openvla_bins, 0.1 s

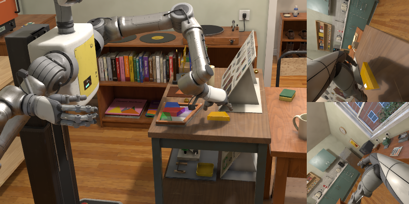R -189 5 1162, 93 -11 36, 37 40 -84, 104, tips 9 -10 133, 25 112 135, 7 113 135, -11 113 131. L 280 31 1751, 15 46 88, -99 4 15, 63, tips 10 3 134, 16 -105 136, 7 -47 80, -11 -43 71. Base. Camera 827, -5 -91 -42

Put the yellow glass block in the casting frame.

128 128 128 128 128 128 255 128 128 128 128 128 128 128 128 128 128 128 128 129 133 130 128 128 128 152 128 127 128 128 130 128 128 128 128 128 128 128 128 128 128
